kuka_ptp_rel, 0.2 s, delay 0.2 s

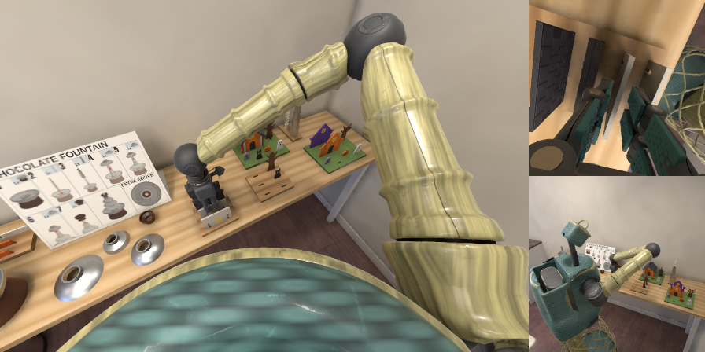R joints 109 4 65 117 98 61 168, 481 188 97, 0 0 -100, -88 -48 0, 22. Torso joints 674. Base. Head -1 51. Camera 126 -1 696, 63 -1 -78, -2 -100 0

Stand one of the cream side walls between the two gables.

PTP_REL {A1 -0.20, A2 -0.07, A3 -0.23, A4 -0.08, A5 -0.26, A6 -0.16, A7 0.06}
